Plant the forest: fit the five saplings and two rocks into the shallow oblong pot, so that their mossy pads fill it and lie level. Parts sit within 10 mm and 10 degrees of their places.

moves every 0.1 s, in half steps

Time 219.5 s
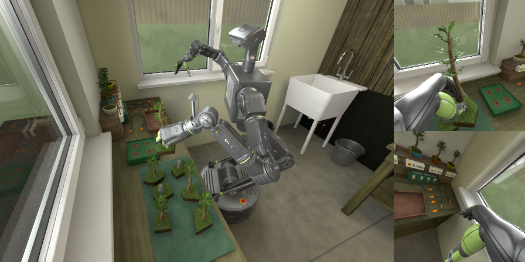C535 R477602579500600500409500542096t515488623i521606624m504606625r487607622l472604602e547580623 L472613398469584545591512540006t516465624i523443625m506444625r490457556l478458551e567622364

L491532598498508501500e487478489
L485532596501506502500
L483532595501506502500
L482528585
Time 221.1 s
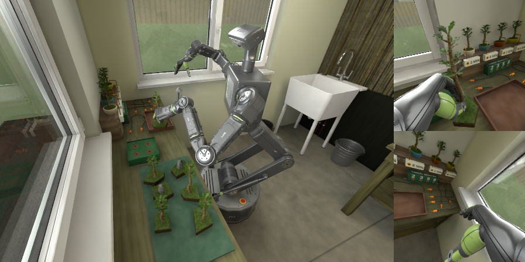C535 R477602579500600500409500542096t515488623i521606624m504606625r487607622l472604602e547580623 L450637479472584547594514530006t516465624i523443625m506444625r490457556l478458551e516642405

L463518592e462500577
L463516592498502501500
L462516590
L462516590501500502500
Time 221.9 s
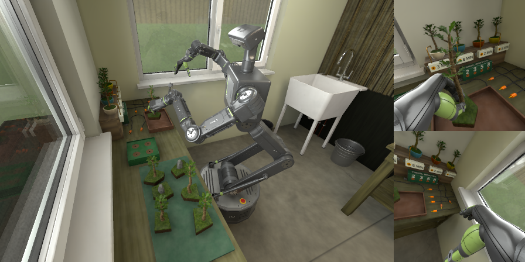C535 R477602579500600499409500542096t515488623i521606624m504606625r487607622l472604602e547580623 L432645520473584546595515528006t515465624i523443625m506445625r490457556l478458551e502636441

L465514571e464438547
L474512548e472448533
L484508529e484464520
L492504511e489476506
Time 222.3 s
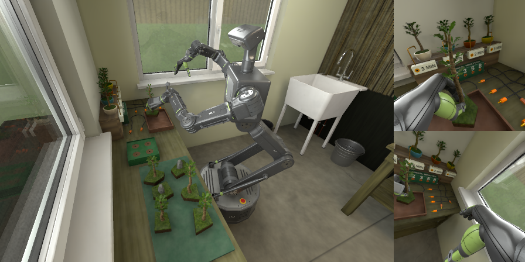C535 R477603579500600499409500542096t515488623i521606624m504606625r487607622l472604602e547580623 L426649533473584546595516527006t515465624i523443625m505445625r490457556l478458551e496625448

Le492484498
hold
Le495490496
L501496497
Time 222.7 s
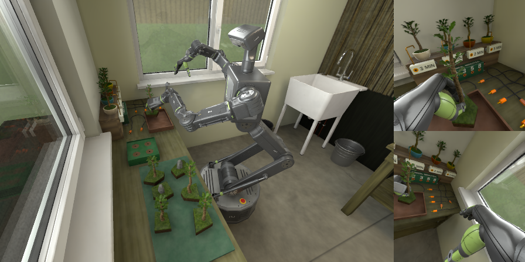C535 R477602579500600500409500542096t515488623i521606624m504606625r487607622l472604602e547580623 L426649533473584547595515528006t515465624i523443625m505445625r490457556l478458551e495622448

hold
hold
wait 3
L504496495
hold
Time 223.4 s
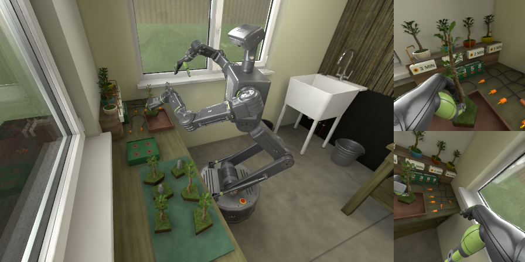C535 R477602579500600499409500542096t515488623i521606624m504606625r487607622l472604602e547580623 L426649533473584547595515528006t515465624i523443625m505445625r490457556l478458551e495622447

hold
hold
L504504495501500502500e499498494
L506510494e497496490
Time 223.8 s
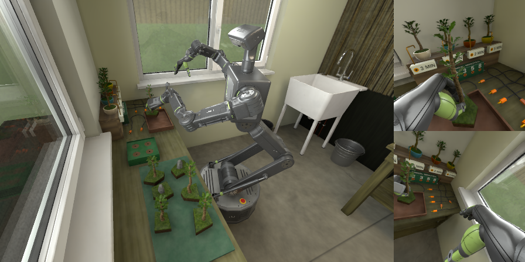C535 R477602579500600499409500542096t515488623i521606624m504606625r487607622l472604602e547580623 L426650533473584547595516528006t515465624i523443625m505445625r490457556l478458551e495622447

L503512494e498496492
L501514497e500496496
L498516496e497494499
L497514495e496492497
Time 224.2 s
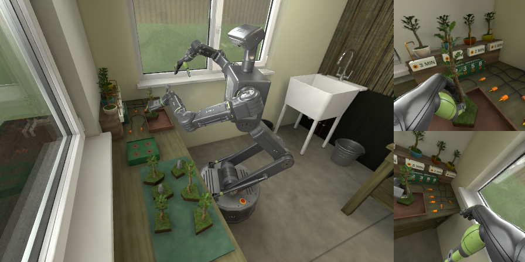C535 R477602579500600499409500542096t515488623i521606624m504606625r487607622l472604602e547580623 L426654532472584547595516528006t515465624i523443625m505445625r490457556l478458551e494621446

L497512495e496492497
L497510495e497492499
L498506496e499492498
Le496488500
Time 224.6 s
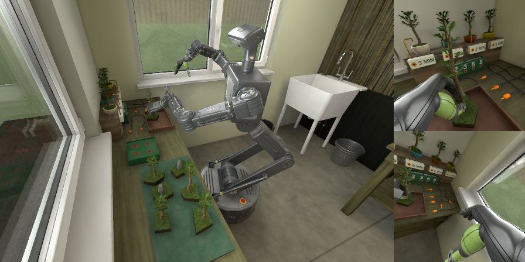C535 R477602579500600499409500542096t515488623i521606624m504606625r487607622l472604602e547580623 L426657532472584547595516528006t515466624i523444625m505445625r490457556l478458551e493620445

Lt502488497
Le496488500
L501498497
hold
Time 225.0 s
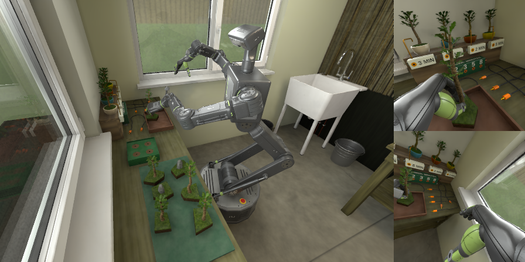C535 R477602579500600499409500542096t515488623i521606624m504606625r487607622l472604602e547580623 L425657532472584547595516528007t515466624i523444625m505445625r490457556l478458551e492618445

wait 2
Lt501493498i499503499m500503499
Lt500501500i500501500m500501500
L503496496t500502500i500498500m500498500
L503496494t500504500i500496500m500495500
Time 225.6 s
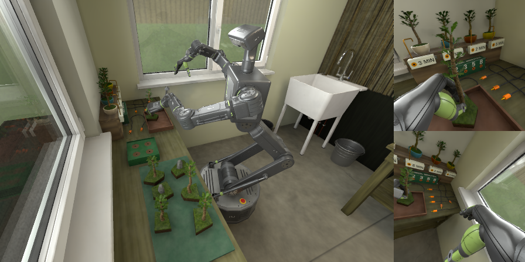C535 R477602579500600499409500542096t515488623i521606624m504606625r487607622l472604602e547580623 L425657532472584547595516528009t515467624i523443625m505445625r490457556l478458551e492618445

L506494486t500508500i500491500m500488500r500501502l500501501
L510492476t500508500i500491500r501503503l501502505
L510486468t500504500r500501505l500501503
L512480462m501497500r500501503l501502505e494490460
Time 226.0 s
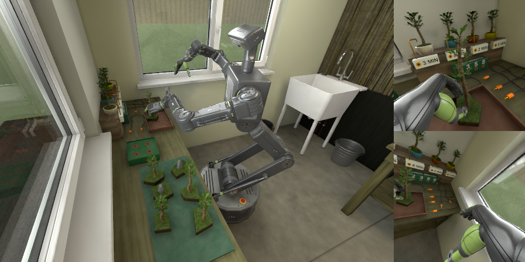C535 R477602579500600499409500542096t515488623i521606624m504606625r487607622l472604602e547580623 L427655527472584547595516528027t514475624i523433625m505433625r490459559l478460554e492618439

L514468454r500499505l501501504
L516456446r500501505
L521448432r500501505l501501502
L523442420502500499500l500500502e503474417
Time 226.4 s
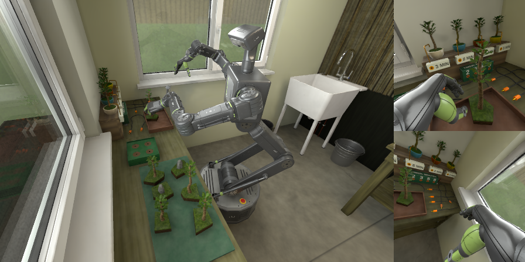C535 R477602579500600499409500542096t515488623i521606624m504606625r487607622l472604602e547580623 L430647516472584547595516528027t515474624i523433625m506432625r490460565l479461558e491615426

L525442414e508470412
L525440412e513468414
L528440412
L529440414
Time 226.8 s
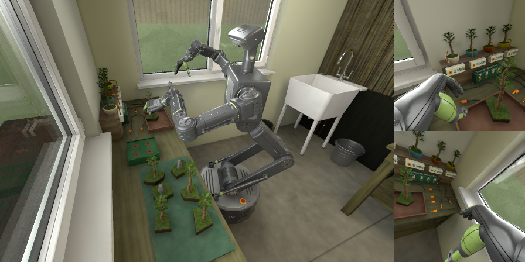C535 R477602579500600499409500542096t515488623i521606624m504606625r487607622l472604602e547580623 L436634497472584547595516528027t515474624i523433625m506432625r490460566l479461560e494608407

L530440416
L533438417e534464423
L537438417e539464425
L539442416e546466425
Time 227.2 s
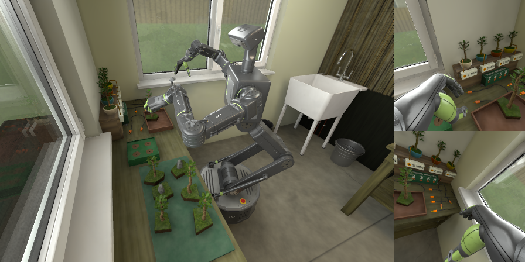C535 R477602579500600499409500542096t515488623i521606624m504606625r487607622l472604602e547580623 L443622479472584547595516528027t515474624i523433625m506432625r490460566l479461560e502601391

L541452415e556470422
L542458409
L542466405
L540472404
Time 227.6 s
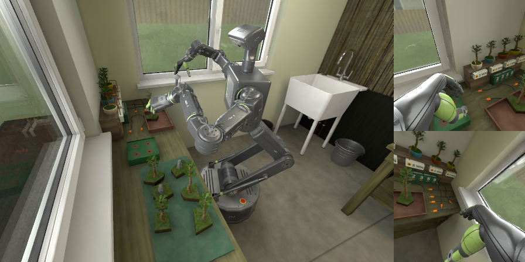C535 R477602579500600499409500542096t515488623i521606624m504606625r487607622l472604602e547580623 L451613460472584547595516528027t515474624i523433625m506432625r490460566l479461560e516596374

L539476402
L538476401
L538474401
L536474402
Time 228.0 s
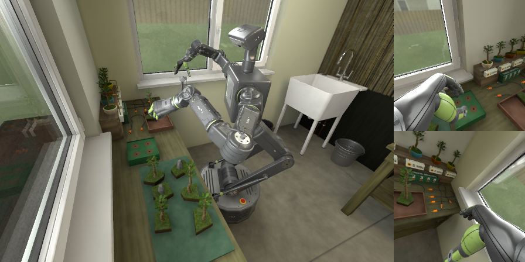C535 R477602579500600499409500542096t515488623i521606624m504606625r487607622l472604602e547580623 L459608438472584547595516528027t515474624i523433625m506432625r490460566l479461560e539592361

L533474410
L529476419
L521480441
L512484462
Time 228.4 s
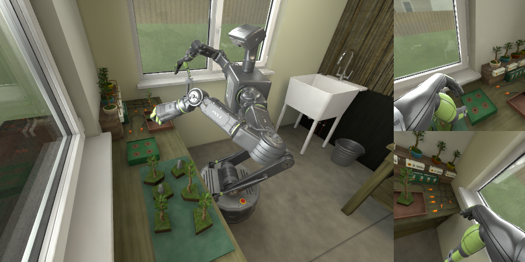C535 R477602579500600500409500542096t515488623i521606624m504606625r487607622l472604602e547580623 L466603421472584547595516527027t515474624i523433625m506432625r490460566l479461560e559587357

L504492482
hold
L500500500
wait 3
L499500503
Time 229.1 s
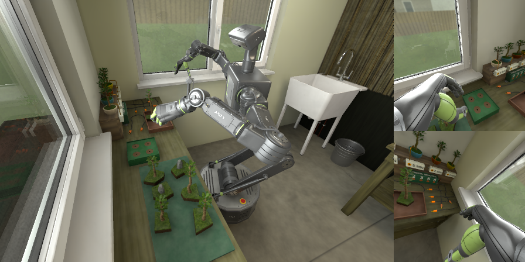C535 R477602579500600500409500542096t515488623i521606624m504606625r487607622l472604602e547580623 L466602419472584547595516527027t515474624i523433625m506432625r490460566l479461560e561587357

hold
L498500501
hold
hold
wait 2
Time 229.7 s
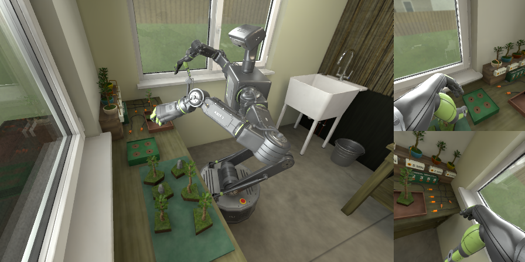C535 R477602579500600500409500542096t515488623i521606624m504606625r487607622l472604602e547580623 L466602419472584547595516527027t515474624i523433625m506432625r490460566l479461560e561587357

R499500494497500499500
R498502483493498499500
R498504471486496499500
R499504460480496497500
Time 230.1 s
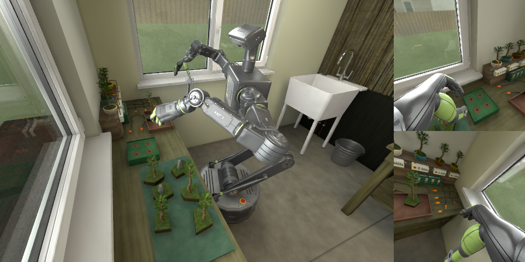C535 R477603574501600492408504540096t515488623i521606624m504606625r487607622l472604602e546580623 L466602419472584547595516527027t515474624i523433625m506432625r490460566l479461560e561587357

R498504449473496496500
R498504437468494495500
R503502426461494491500
R507498415455496488500
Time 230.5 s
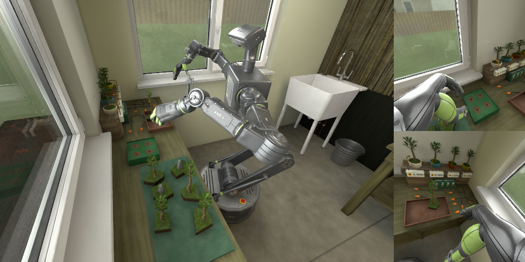C535 R477604558507594467408519533096t515488623i521606624m504606625r487607622l472604602e543579622 L466602419472584547595516527027t515474624i523433625m506432625r490460566l479461560e561587357

R508492405448498487500
R514482399443500483500
R519472395437502475500
R521460391433504468500
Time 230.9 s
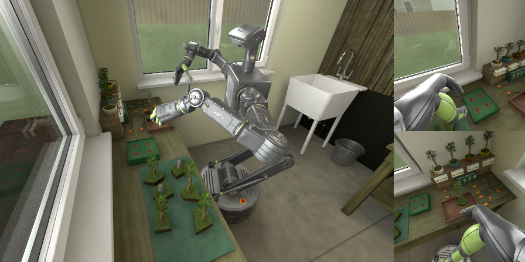C535 R481598534519569430413545520096t515488623i521606624m504606625r487607622l472604602e539579620 L466602419472584547595516527027t515474624i523433625m506432625r490460566l479461560e561587357

R522446393429506461500
R521432398426510455500
R516418407423514446500
R510408417421516438500
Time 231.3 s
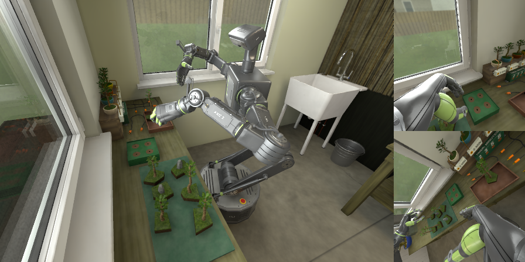C535 R485581512527513405436576492096t515488623i521606624m504606625r487607622l472604602e532580618 L466602419472584547595516527027t515474624i523433625m506432625r490460566l479461560e561587357

R497400431421518429500
R481398447423518419500e470506486
R463400465424518413500
R447408481427518405500
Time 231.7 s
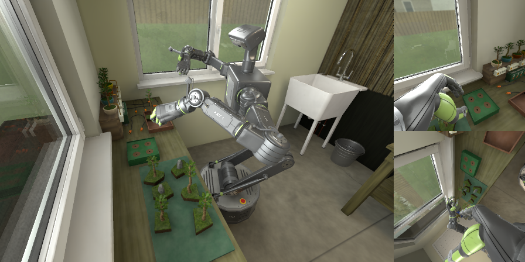C535 R479557501501449414484585449096t515488623i521606624m504606625r487607622l472604602e525581615 L466602419472584547595516527027t515474624i523433625m506432625r490460566l479461560e560587357

R429426495428518398500
R414448505431518392500
R406474511434516388500 L501498502
R401500514436514384500
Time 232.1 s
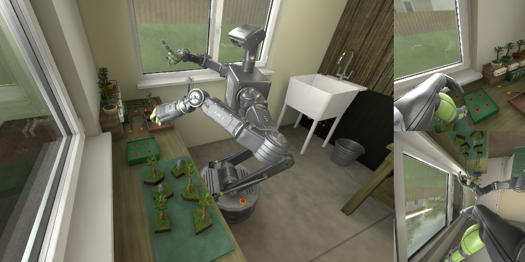C535 R457547503441437450530541414096t515488623i521606624m504606625r487607622l472604602e518586611 L466602419472584547595516527027t515474624i523433625m506432625r490460566l479461560e560587357

R402528516440514383500
R412552513444512382500
R425568508447512383500e471524475
R443580499451510386500
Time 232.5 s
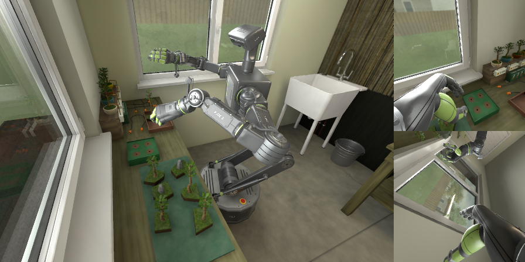C535 R437562506404495473527473408096t515488623i521606624m504606625r487607622l472604602e511590606 L466602419472584547595516527027t515474624i523433625m506432625r490460566l479461560e560587357

R462586488454508388500
R481580481458510391500e471518470
R500572475461508396500e468520465
R517566468464508399500e471512468 Le500502500
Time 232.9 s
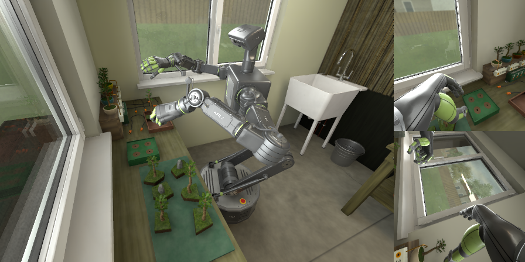C535 R434582501425559470483439422096t515488623i521606624m504606625r487607622l472604602e505594599 L466603419472584547595516527027t515474624i523433625m506432625r490460566l479461560e560587357

R531554465472506404500e470506466
R542532464476504413500e473498467 Le503494501
R551532464480504416500e476504468
R557516467484504423500e478496467
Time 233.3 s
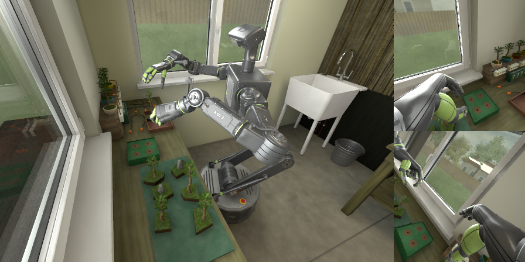C535 R445591493474587459442452434096t515488623i521606624m504606625r487607622l472604602e499595592 L466602419472584547595516527027t515474624i523433625m506432625r490460566l479461560e561587357

R561512470489502429500e480498470 Le500502500
R558502473492500438500e481494474
R557496479495498444500e482498471
R552490483497498452500
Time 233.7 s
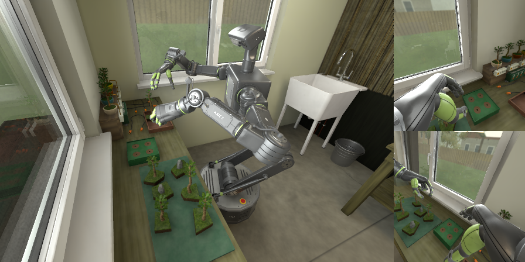C535 R459592487515587454426479436096t515488623i521606624m504606625r487607622l472604602e495594585 L466602419472584547595516527027t515474624i523433625m506432625r490460566l479461560e561587357

R546494489501498459500
R541494492503498467500
R533490494501498477500
R524492498500498482500e493502488
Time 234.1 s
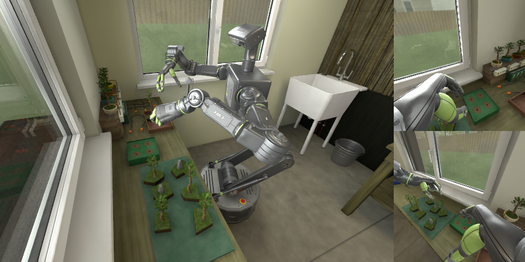C535 R468591484535582455424497435096t515488623i521606624m504606625r487607622l472604602e493593582 L466602419472584547595516527027t515474624i523433625m506432625r490460566l479461560e561586357

R514496501501498488500
R507498501
hold
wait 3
R502498504
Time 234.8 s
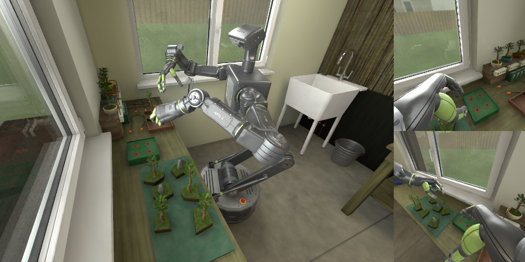C535 R469590484538581456424500435096t515488623i521606624m504606625r487607622l472604602e493594581 L466602419472584547595516527027t515474624i523433625m506432625r490460566l479461560e560587357

R503496505
hold
hold
hold
B500501501
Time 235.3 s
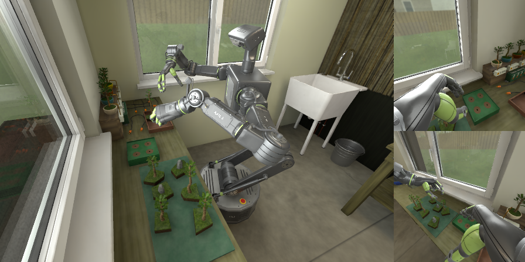C535 R469590485538581456424500435096t515488623i521606624m504606625r487607622l472604602e493593581 L466602419472584547595516527027t515474624i523433625m506432625r490460566l479461560e560587357

B499507506
B496518515
B493530524
L506500490503500501500 B491540532
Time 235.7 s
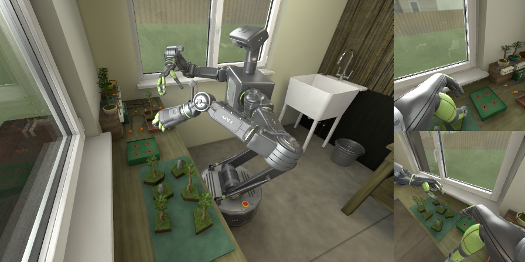C535 R472590471541581457428500431096t515488623i521606624m504606625r487607622l472604602e491593571 L472602406470584545593516532027t515474624i523433625m506432625r490460566l479461560e568587349

B489548539
L503498496 B488553544
B487556546
B486557547
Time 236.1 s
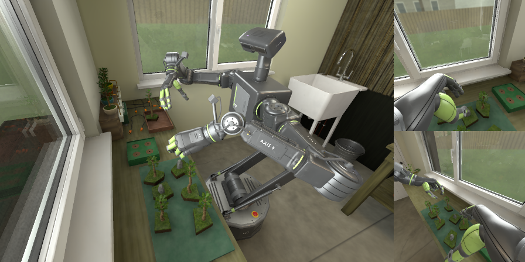C535 R482590433546581463438500422096t515488623i521606624m504606625r487607622l472604602e487593537 L491602368464584542588516545027t515474624i523433625m506432625r490460566l479461560e592587327

B486556547
B487553544
B489547539
B491539532
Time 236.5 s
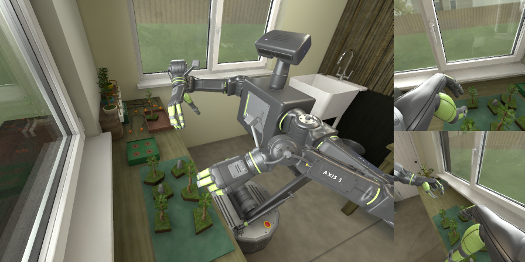C535 R497590399550581470449500414096t515488623i521606624m504606625r487607622l472604602e489593503 L514602336459583537582516556027t515474624i523433625m506432625r490460566l479461560e620587308

B493530525
B496519516
B499508507
hold
